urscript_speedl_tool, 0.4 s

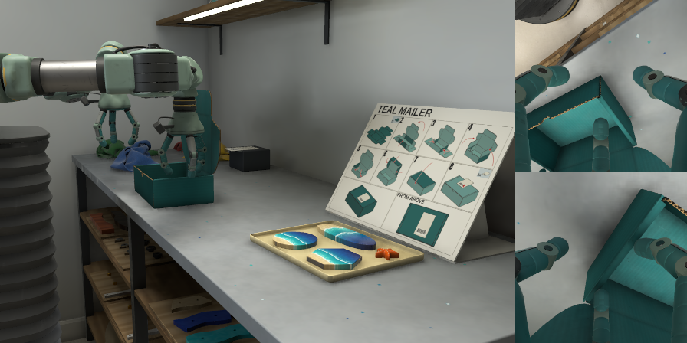R -182 231 1326, 0 100 0, -40 0 92, 72, tips 0 -44 146, 37 23 148, -38 23 147. L -414 181 1540, 0 100 0, -40 0 92, 71, tips 0 44 147, 38 -22 147, -37 -22 147. Base. Camera 330, 0 18 98, 100 0 0

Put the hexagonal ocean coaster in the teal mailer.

speedl(in_tool([0.002, 0.000, -0.003, 0.00, 0.00, 0.00]), a=5) # right
rq_move(126) # right
set_thumb([0.000, 0.000, 0.000]) # right
set_index([0.002, -0.003, -0.001]) # right
set_middle([-0.001, 0.000, -0.003]) # right
speedl(in_tool([0.003, 0.000, -0.001, 0.00, 0.00, 0.00]), a=5) # left
rq_move(127) # left
set_thumb([0.000, 0.000, 0.000]) # left
set_index([0.000, 0.000, 0.000]) # left
set_middle([0.000, 0.000, 0.000]) # left
set_base([0.000, 0.000, 0.000])
